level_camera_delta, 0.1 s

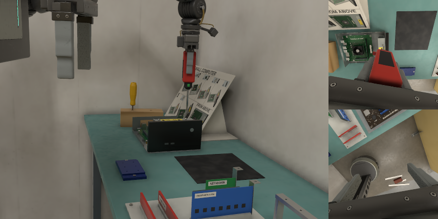R -129 51 508, 0 100 0, 3 0 -100, 110. L 91 117 1202, 0 100 0, 3 0 -100, 42. Base. Camera 411, 1 21 98, 100 -4 0

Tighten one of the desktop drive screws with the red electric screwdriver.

R500499501 L500499501500500500490 B500500500
